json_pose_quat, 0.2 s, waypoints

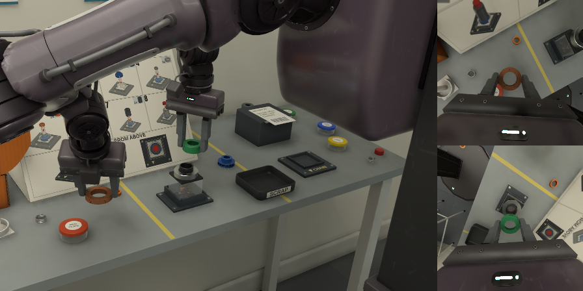R 442 42 131, 0 0 -100, 83 55 0, 41. L 435 258 80, 34 -24 -91, -56 -83 0, 51. Base. Camera -384 603 594, 72 -55 -42, -58 -81 7
{"right": {"position": [0.442, 0.042, 0.131], "rotation": [0.000, 0.472, 0.882, 0.000], "gripper": 0.041}, "left": {"position": [0.435, 0.258, 0.080], "rotation": [0.064, 0.935, -0.284, 0.204], "gripper": 0.051}, "base": [0.000, 0.000, 0.000]}

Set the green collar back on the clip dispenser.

{"right": {"position": [0.438, 0.058, 0.114], "rotation": [-0.002, 0.428, 0.904, -0.001], "gripper": 0.026}, "left": {"gripper": 0.043}}
